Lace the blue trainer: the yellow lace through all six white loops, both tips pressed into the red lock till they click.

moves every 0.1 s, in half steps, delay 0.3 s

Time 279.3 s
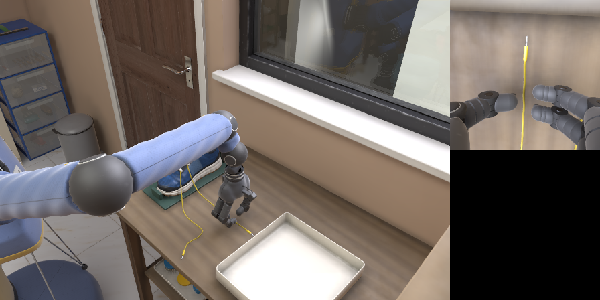C536 R500736478500600500426500433019t500478658i515519660m485520660e433623395

hold
hold
hold
R498498500
R498502500500500498500
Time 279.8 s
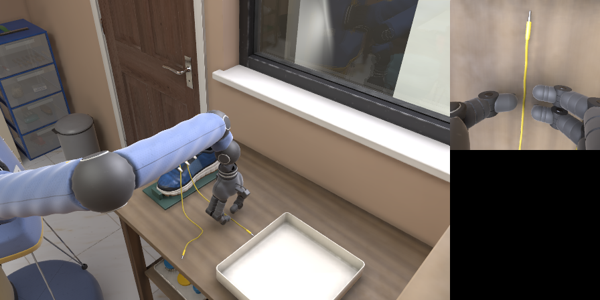C536 R496738483500600500427500431019t500478658i515519660m485520660e434623396

R498504500
R498504500
R498504502
R498504502
R498502500
R498502500
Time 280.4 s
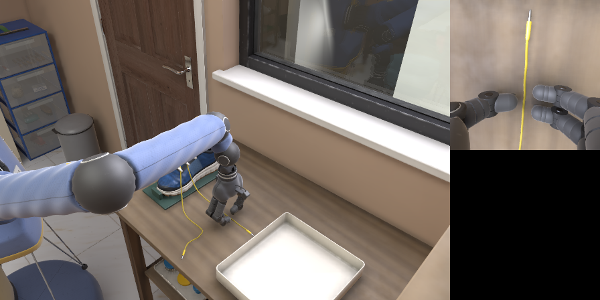C536 R496740483500600500427501431019t500478658i515519660m485520660e434624395

R498504500
R498504502
R498496502
hold
hold
